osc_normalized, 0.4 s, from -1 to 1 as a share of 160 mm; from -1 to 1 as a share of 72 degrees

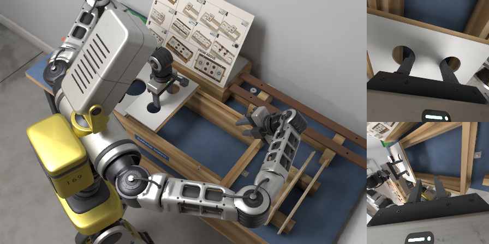R 466 -173 1096, -20 65 -74, 23 -70 -68, 31. L 363 140 990, 4 1 -100, -95 -31 -4, 62. Base. Camera -160 -691 2208, 35 47 -81, 83 -56 3

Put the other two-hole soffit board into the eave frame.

[0.157, -0.473, -0.022, -0.207, -0.071, 0.003, 0.45, 0.000, 0.000, 0.000, 0.000, 0.000, 0.000, 0.04, 0.000, 0.000, 0.000]
